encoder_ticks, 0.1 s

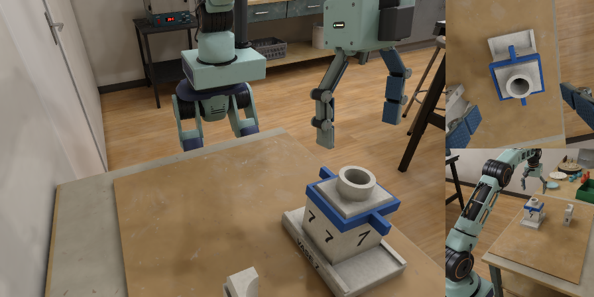R joints 3 48 8 46 -4 74 -4, 730 16 1074, 21 4 -98, -12 99 1, 121. Torso joints 345. Base. Camera 1015 -287 1308, -78 23 -58, 31 95 -4
2077,2594,2135,2572,2001,2891,1998,121,345,0,0,2048

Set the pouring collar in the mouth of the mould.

2075,2586,2134,2548,2000,2926,1998,138,345,0,0,2048
